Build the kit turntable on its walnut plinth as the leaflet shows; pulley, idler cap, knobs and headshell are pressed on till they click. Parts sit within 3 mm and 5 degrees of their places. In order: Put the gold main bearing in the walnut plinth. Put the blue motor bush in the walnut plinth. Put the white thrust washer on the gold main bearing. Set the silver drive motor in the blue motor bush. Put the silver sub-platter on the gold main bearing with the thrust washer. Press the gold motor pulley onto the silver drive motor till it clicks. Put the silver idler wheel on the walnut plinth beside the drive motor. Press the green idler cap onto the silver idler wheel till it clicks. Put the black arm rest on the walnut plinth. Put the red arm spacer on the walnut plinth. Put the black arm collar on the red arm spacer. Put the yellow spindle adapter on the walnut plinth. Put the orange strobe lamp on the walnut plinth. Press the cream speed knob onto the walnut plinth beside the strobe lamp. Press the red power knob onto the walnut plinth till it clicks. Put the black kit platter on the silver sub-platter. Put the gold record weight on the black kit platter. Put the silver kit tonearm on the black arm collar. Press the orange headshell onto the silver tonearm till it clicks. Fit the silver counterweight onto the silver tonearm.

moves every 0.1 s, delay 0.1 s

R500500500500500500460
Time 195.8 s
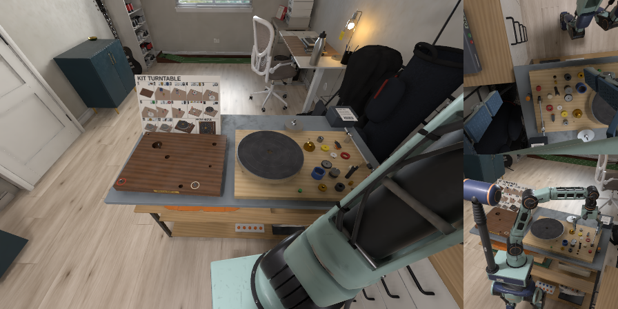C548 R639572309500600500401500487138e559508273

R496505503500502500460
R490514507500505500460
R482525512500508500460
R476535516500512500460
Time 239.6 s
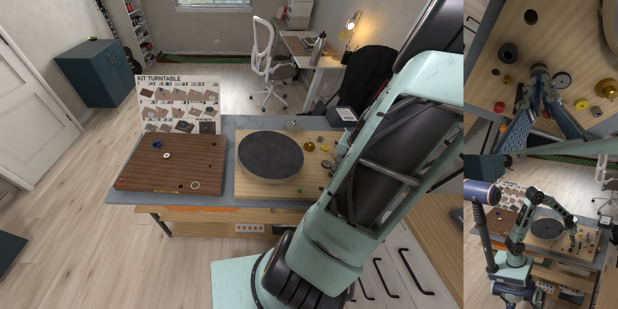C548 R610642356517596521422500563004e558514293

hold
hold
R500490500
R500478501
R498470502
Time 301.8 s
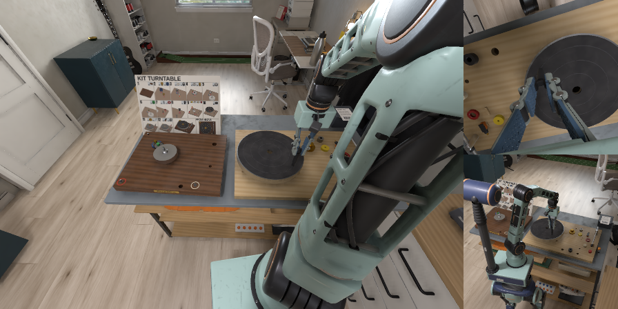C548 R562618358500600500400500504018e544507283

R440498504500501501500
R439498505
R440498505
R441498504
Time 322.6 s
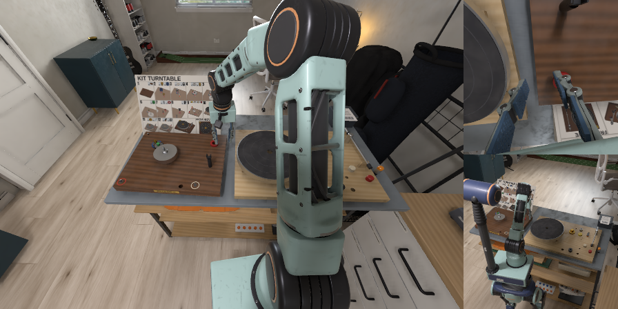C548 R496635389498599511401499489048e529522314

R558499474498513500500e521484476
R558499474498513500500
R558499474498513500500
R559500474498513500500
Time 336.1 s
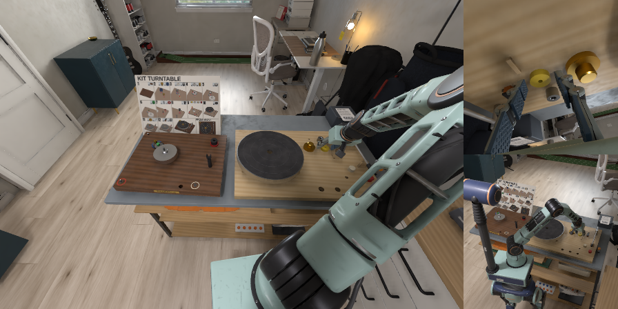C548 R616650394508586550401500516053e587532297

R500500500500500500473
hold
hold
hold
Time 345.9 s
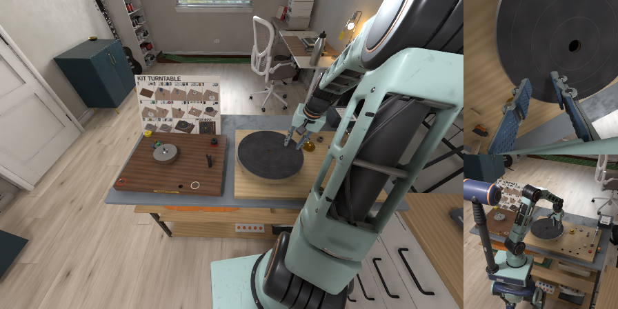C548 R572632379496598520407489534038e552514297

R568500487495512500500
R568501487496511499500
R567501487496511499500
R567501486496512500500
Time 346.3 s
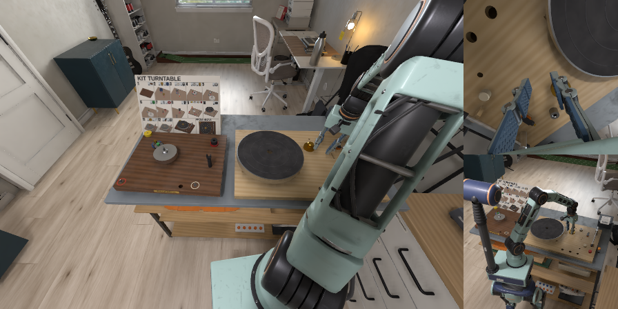C548 R602632374498599514414492551038e562519300

R568501486495512500500
R568500487495512499500
R567501488496512499500
R566502487496511499500
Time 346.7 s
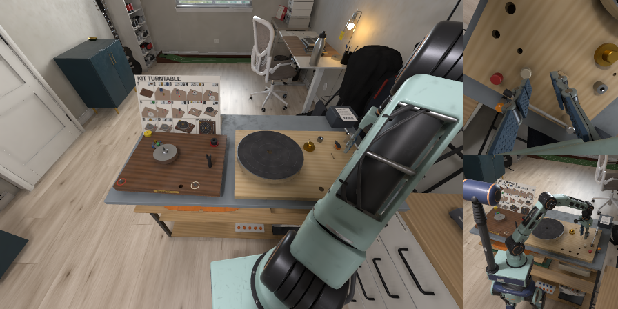C548 R631632368500600506425495566038e575528305

R561506488496510500500
R553511490497509499500
R535516494499506499500
R518517497500503499500
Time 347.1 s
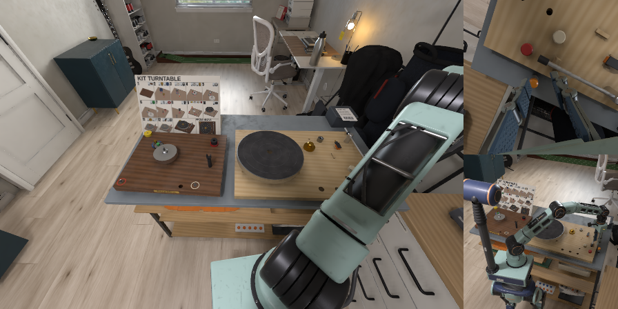C548 R657634363500600500436499577038e590545310

R506511500
hold
hold
hold
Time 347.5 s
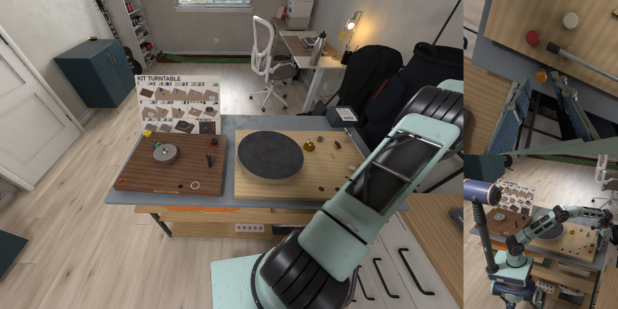C548 R662639362500600500438500578038e594550310

R500509500
R500518501
R501523501
R500521501
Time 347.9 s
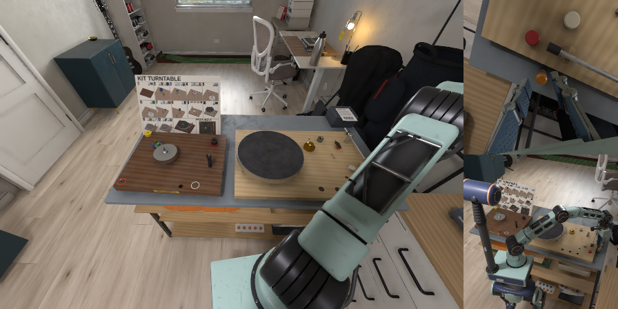C548 R662643362500600500438500578038e594551311

R500518500
R500513500
R500508500
R500504500
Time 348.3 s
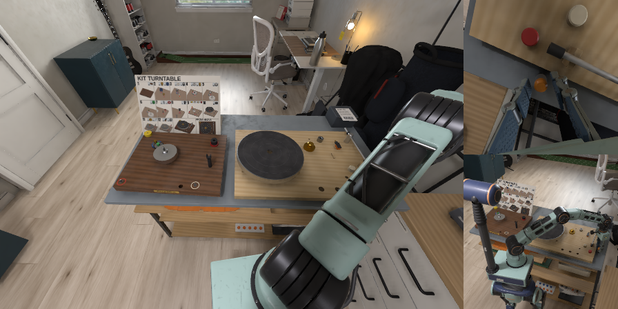C548 R662651362500600500438500578038e595554312

hold
R500501500500500500473
hold
hold
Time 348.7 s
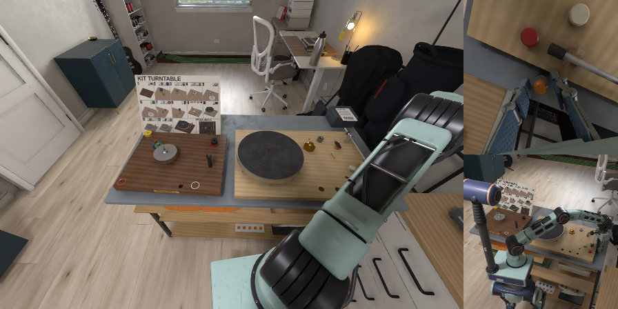C548 R662651362500600501438500578036e595555312

hold
hold
hold
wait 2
R500489500
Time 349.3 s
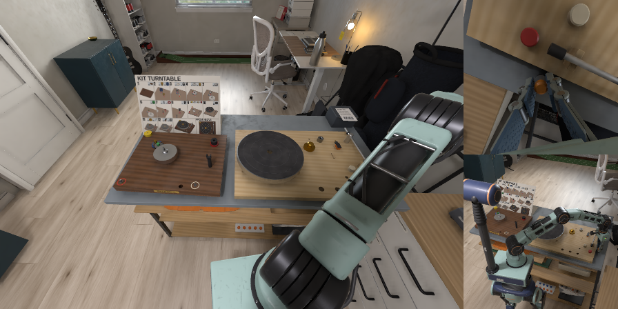C548 R662652362500600500438500578021e595555312

R500477501
R499462501
R497455500
R488458498500498500500
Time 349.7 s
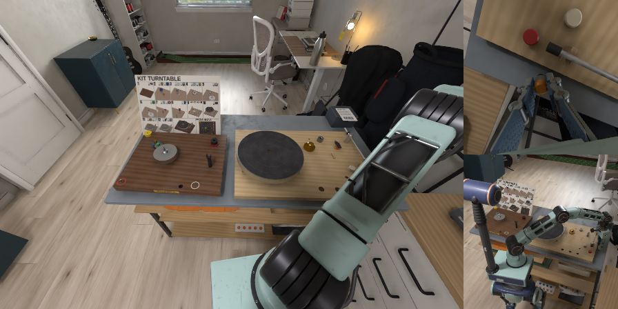C548 R662642362501600501438500578021e594551311

R477466498500495500500
R460477496499492500500e475462487
R447487494499490501500e469459484
R439495493499488501500
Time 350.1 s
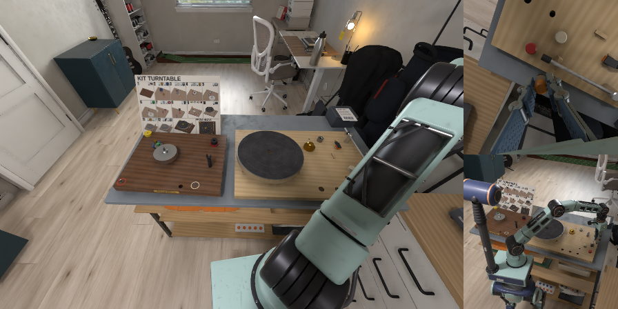C548 R652627361501600501433500574021e585537306

R437498493499488501500
R438500493499488501500
R438501493500488501500
R438501493500488501500
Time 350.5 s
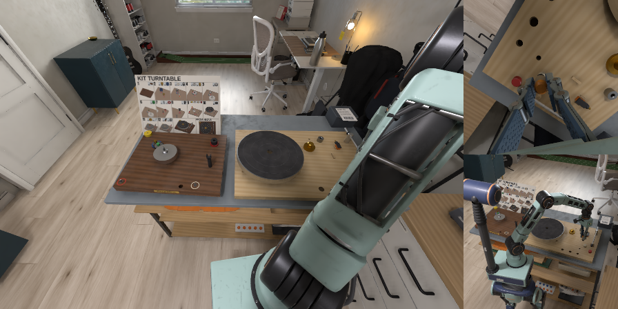C548 R625626358501600500420501561021e569521299

R437501493499488501500
R437501493499488501500
R437501493499487501500
R438500493499488501500
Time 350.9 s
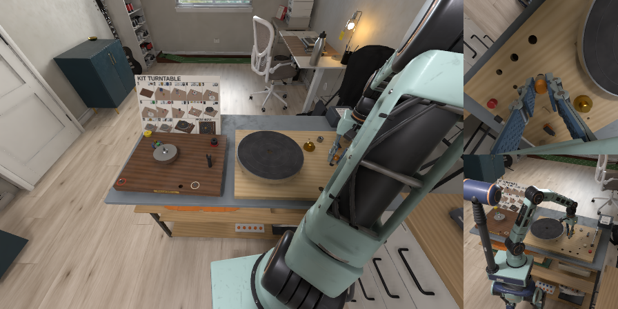C548 R598627355501600501411501545021e556512291

R439500493499488501500
R437501494500488501500
R438501493500488501500
R438501493500488501500
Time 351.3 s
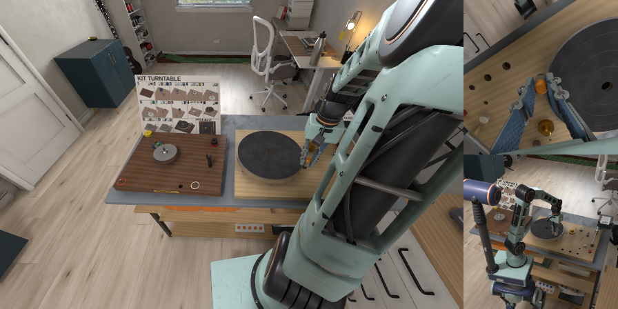C548 R571627352501600500404501528021e545508284

R438501493499488501500
R438501493499488501500
R437501494500488501500
R437501494500487501500
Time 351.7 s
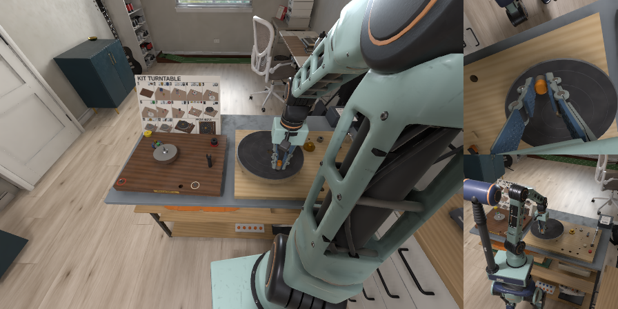C548 R544628349501600500400501510021e538506278

R437501494500487501500
R437501494499488502500
R438501493499488502500
R437501494500488501500
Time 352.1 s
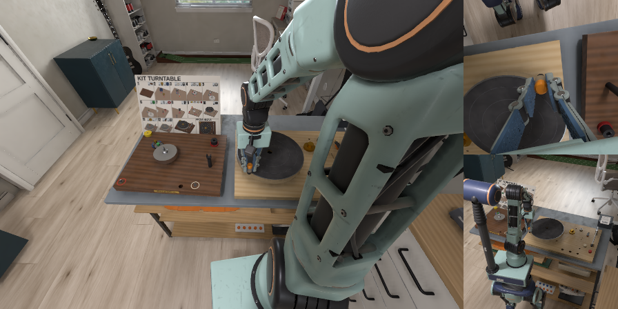C548 R516628346501600500400501491021e533505278

R438501494500488501500
R438501494500488501500e491505519
R438501493500488501500
R437502493500488501500
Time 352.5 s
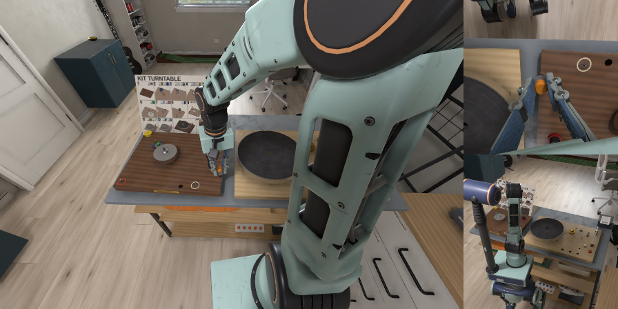C548 R489629343501600500404501473021e528507284

R438503494500488501500
R444507494500489501500
R452511495500490501500
R468515497500493502500
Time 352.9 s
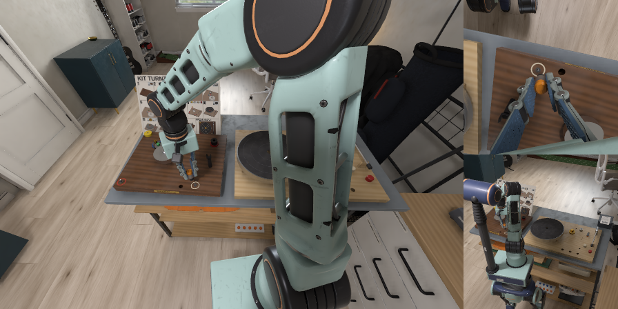C548 R463630340501600500410501456021e520512295

R484515499
R495510500
hold
R501500500
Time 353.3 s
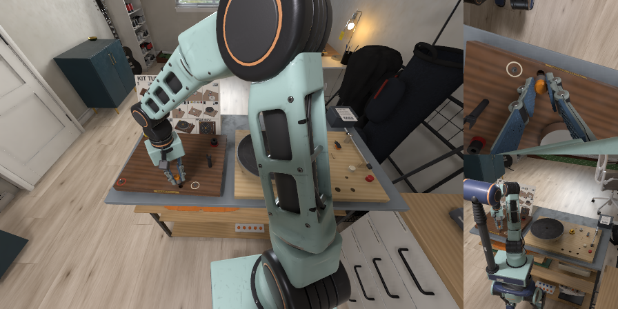C548 R453636339500600500413500451021e514516301

hold
hold
hold
R500501500
R500504499
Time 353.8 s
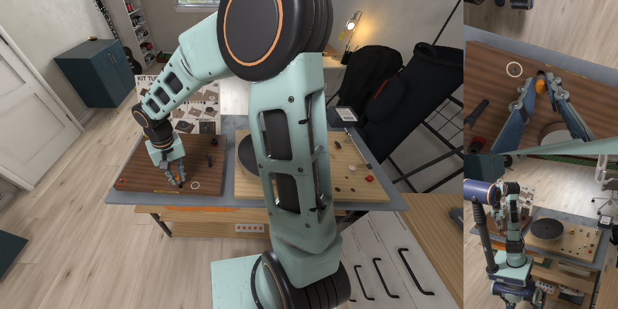C548 R453636339500600500413500451021e515516301

R501506499500499499500
R501506499
R500505499500500500500
R500505499
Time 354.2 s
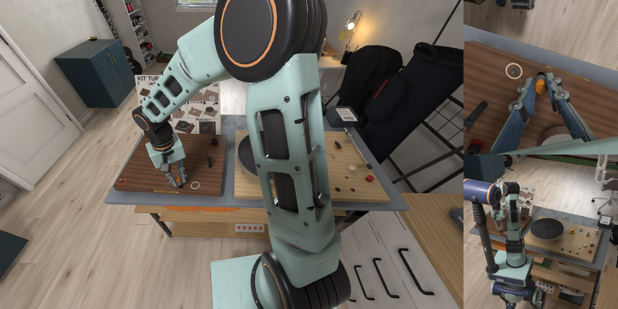C548 R454639338500600500413500450021e514517301

R500505500
R500506500
R500506500
R500505500
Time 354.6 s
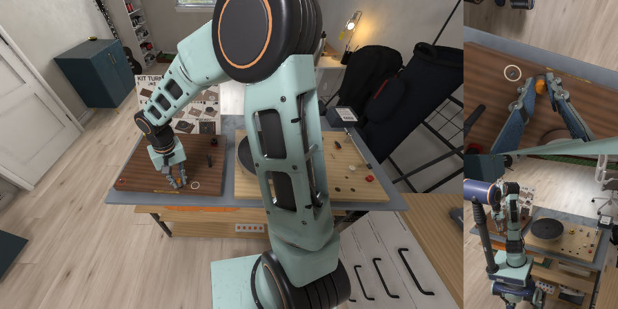C548 R454641338500600500413500450021e513517302

R500505500
R500506500
R500506500
R500505500
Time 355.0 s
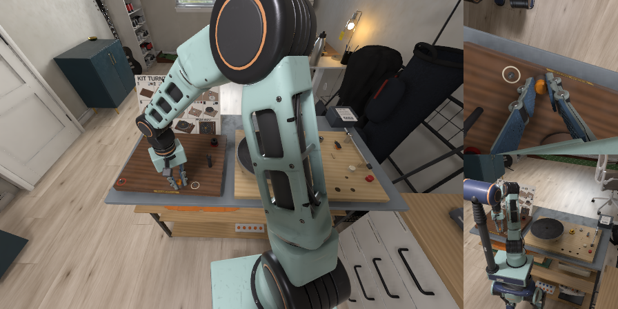C548 R454644338500600500413500450021e512518304

hold
hold
R500500500
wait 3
R500500500500500500514
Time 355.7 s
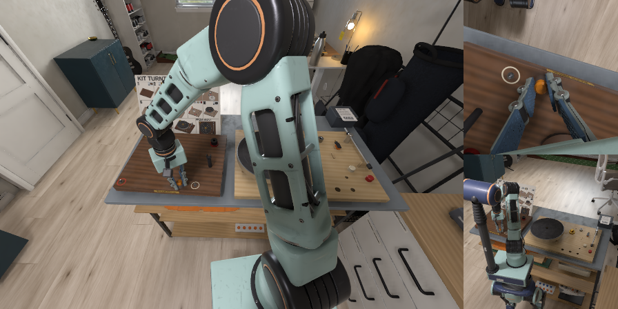C548 R454644338500600500413500450021e512518304

R500500500500500500509
hold
hold
R500499500
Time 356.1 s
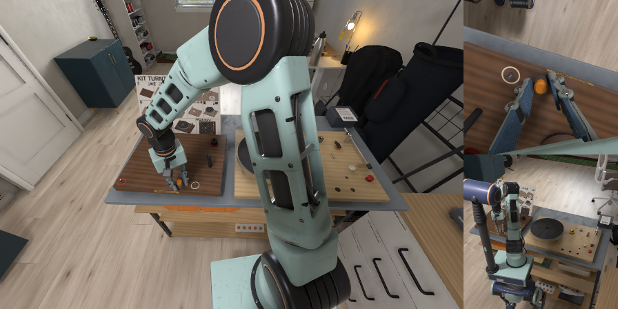C548 R454644338500600500413500450030e512518304

R500490500
R500480500
R500474500
R502473501500500500512
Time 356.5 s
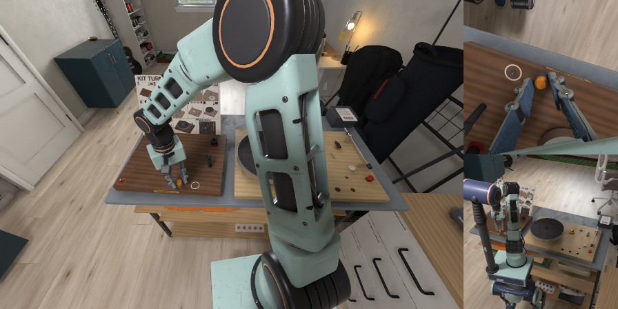C548 R454638338500600500413500450030e513517302

R510480502500502500500
R522488503499505500500
R537495505499508500500
R549498507500510500500
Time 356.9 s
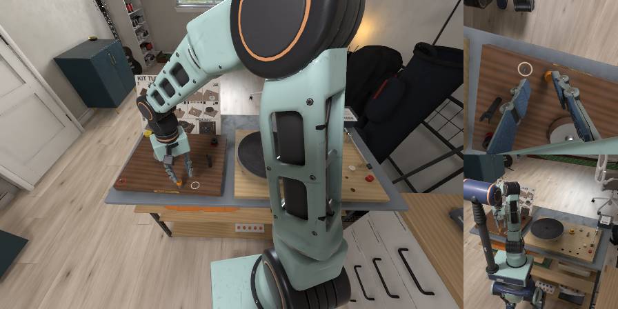C548 R460630339500600500411499455042e518513296

R557500508500511499500
R561501508500512499500
R563503508500513499500
R563503508500513500500
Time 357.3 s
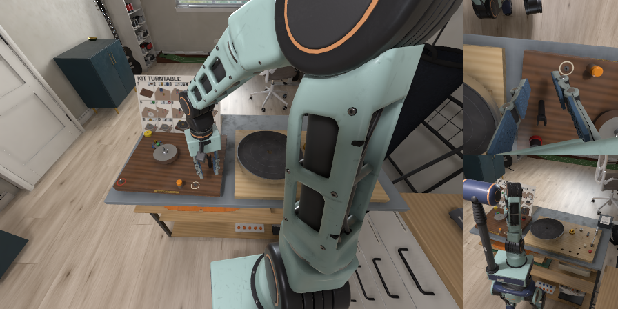C548 R485631343500600500404500471042e526508288

R562502508500513499500
R562502509500513499500
R562502509500513499500
R563503508500513499500
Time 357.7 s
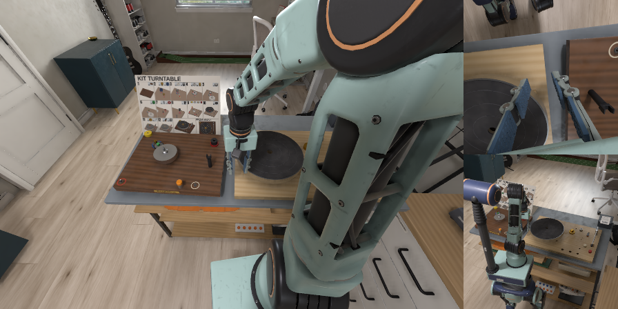C548 R513632347499600500400499490042e532506282

R562502508500513499500
R562502509500513499500
R562502509500512499500
R562503509500513499500
